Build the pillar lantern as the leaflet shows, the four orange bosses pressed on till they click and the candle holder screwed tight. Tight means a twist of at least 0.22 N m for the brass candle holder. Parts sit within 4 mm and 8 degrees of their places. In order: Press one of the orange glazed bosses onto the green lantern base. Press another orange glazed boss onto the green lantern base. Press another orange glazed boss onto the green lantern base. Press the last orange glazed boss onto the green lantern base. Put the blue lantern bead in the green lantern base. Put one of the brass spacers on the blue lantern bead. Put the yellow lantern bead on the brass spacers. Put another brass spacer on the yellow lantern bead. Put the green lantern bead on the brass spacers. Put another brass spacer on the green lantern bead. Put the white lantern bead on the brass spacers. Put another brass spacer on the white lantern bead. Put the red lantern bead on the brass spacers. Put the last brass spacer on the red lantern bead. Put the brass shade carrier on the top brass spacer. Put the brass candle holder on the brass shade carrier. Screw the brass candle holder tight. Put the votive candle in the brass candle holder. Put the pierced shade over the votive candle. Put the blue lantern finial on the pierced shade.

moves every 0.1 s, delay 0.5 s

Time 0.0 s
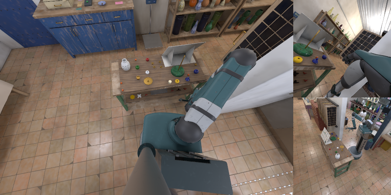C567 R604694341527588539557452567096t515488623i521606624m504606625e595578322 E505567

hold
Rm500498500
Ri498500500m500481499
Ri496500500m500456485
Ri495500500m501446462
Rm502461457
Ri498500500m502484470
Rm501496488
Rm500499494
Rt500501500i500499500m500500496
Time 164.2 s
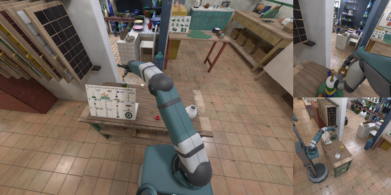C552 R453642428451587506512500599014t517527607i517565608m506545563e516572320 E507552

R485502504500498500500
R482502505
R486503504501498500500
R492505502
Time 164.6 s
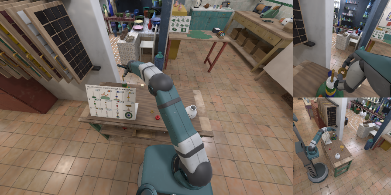C552 R452642428450587506512500599013t517527607i518565608m506544564e515572321 E507552

R497506501
R499507500
R500510500
R500513500
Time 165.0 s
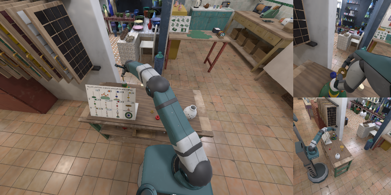C552 R447643430450587505510500599013t517527607i518565608m506544565e513577322 E507552

R500518500
R500524500
R500528500
R501528500
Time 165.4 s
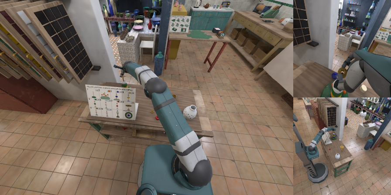C552 R444646431450587505509500600013t517527607i518565608m506544565e512580324 E507552

R501522500
R501516500
R500510500
R500506500
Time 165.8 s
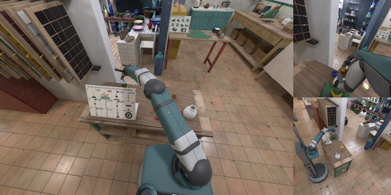C552 R444654431450587505509500600013t517526607i518565608m506544565e511583325 E507552

R500503500
Rt500503498
Rt500504498i501495498m500500499
Ri501494498
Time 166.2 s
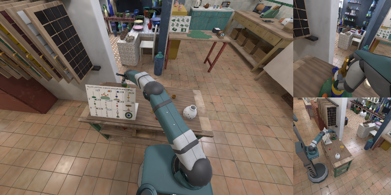C552 R445663431450587505509500600013t517526607i518565608m506544565e510588326 E507552

Rt499505499m500501499
Rt500502502i500498504
Rt500494512i497511515m500499503
R500502500499500500500t497477517i497530516m500499506
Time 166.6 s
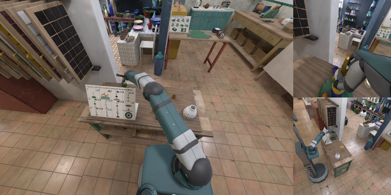C552 R444665431450587505509499600013t518527606i518565608m506544565e510588327 E507552

Rt494468514i498538509m500500506
Rt499473505m500500506
Rt500484499m500500505
Rt501492498i501502499
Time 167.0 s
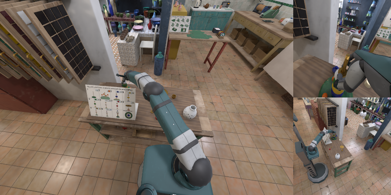C552 R444665431450587505509499600013t518527607i518565610m506545564e510588327 E507552

Rm500500502
hold
hold
R504494498t500511501i500489500
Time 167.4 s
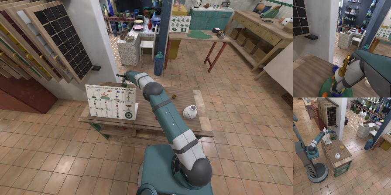C552 R444665430450587504509500600065t516494625i515604624m506544572e510589327 E507552

R508487496500501500500
R514476489t500514501i500490500
R518467481499501500500t500512500i500490500
R521462475498502500500t499512500i499495500
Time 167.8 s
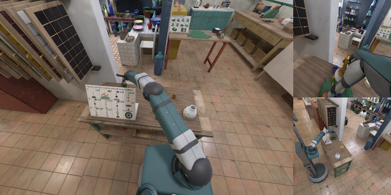C552 R444665430450587504509500600070t516488623i515602625m506544574e510589327 E507552

R521462471t500504500i500496500
R521463468498501500500t500504500i500497500
R521465465t500501500m500500499
R521469462t500506500i500493500m500500498
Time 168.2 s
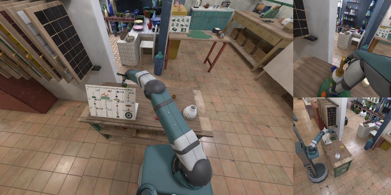C552 R449658427450587505510500599050t516502625i515590626m506544574e513576322 E507552

R520474459t500501500i500499500m500499500
R518480454500499499500t500506499i500494499m500500499
R517486451500498499500t500499500i500503500m500500501
R517492449501498500500i500503500
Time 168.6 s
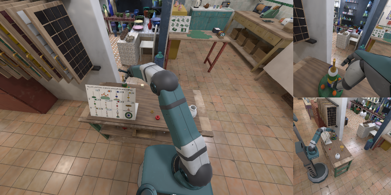C552 R458642414450586505513502599038t515510625i515583626m506544574e521557310 E507552

R517496450501498500500
R518503450501498500500
R518512452501498499500
R518522456500498499500
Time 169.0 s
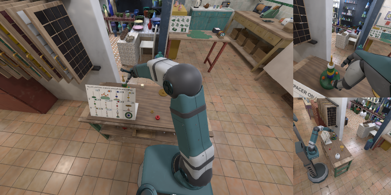C552 R466632399450586505512501599032t515514624i515579625m506543574e527546298 E507552

R518529460
R516532464
R514531469498500500500
R510524478
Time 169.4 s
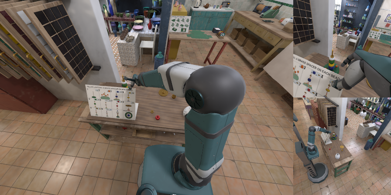C552 R474630378450586506510499600035t515513625i515581626m506544574e534537281 E507552

R506515487
R503508494
hold
hold
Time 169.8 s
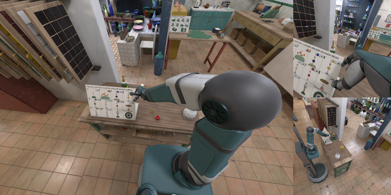C552 R482642360450586506508498600035t515512625i515582625m506544574e538535275 E507552

hold
B500500499
B500500495
B500500490
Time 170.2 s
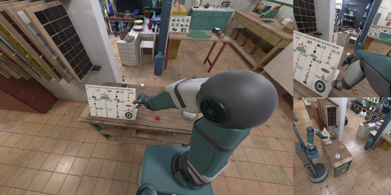C552 R485649353450586505508500600035t515512625i515582625m506544574e537535276 E507552

B500500484
B500500479
R501500500 B500500474
B500500469
B500500464
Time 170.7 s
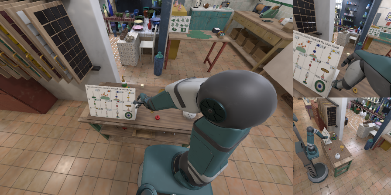C552 R485649353450587504508500600035t515512625i515582625m506544574e537535276 E507552

B500500459
B500500455
B500500451
B500500446
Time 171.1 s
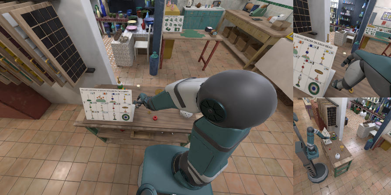C552 R485649353450587504508500600035t515512625i515582625m506544574e537535276 E507552

B500500442
R501500501 B500500438
B500500435
R501500500500500500500 B500500432
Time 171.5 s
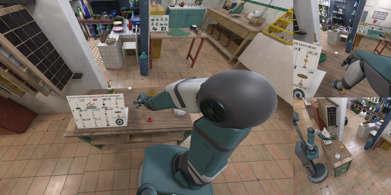C552 R485649353450587504509500600035t515512625i515582625m506544574e538535276 E507552

B500500429
B500500425
B500500422
B500500420
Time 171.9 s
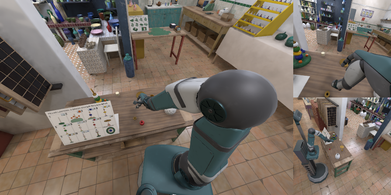C552 R485649353450587504509500600035t515512625i515582625m506544574e537535276 E507552

B500500418
B500500417
B500500416
B500500415
